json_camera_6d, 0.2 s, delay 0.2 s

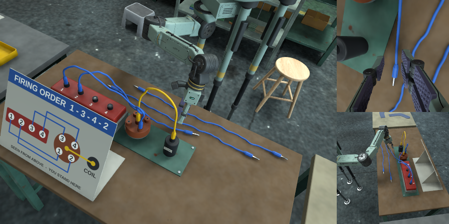R 52 19 1044, -32 77 56, 9 -56 82, 32. Base. Camera 1742, 13 -64 -76
{"arm": {"position": [0.052, 0.019, 1.044], "rotation": [-0.943, -0.314, -0.106, 0.094, -0.558, 0.825], "gripper": 0.032}, "base": [0.000, 0.000, 0.000]}

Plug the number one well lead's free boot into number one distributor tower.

{"arm": {"position": [0.083, 0.049, 1.044], "rotation": [-0.973, -0.218, 0.081, 0.214, -0.706, 0.675], "gripper": 0.032}, "base": [0.000, 0.000, 0.000]}
